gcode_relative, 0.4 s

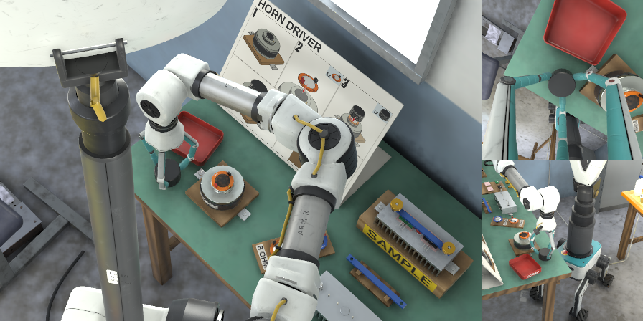R 549 81 36, 0 -1 -100, -45 -89 1, 51, tips 0 -32 199, 25 16 199, -30 17 199. Camera -304 -195 1630, 50 6 -87, 19 -98 3

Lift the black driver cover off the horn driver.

G91 G1 X-0.2 Y0.3 Z-7.7 A0.0 B-0.1 C-0.9 S36.2
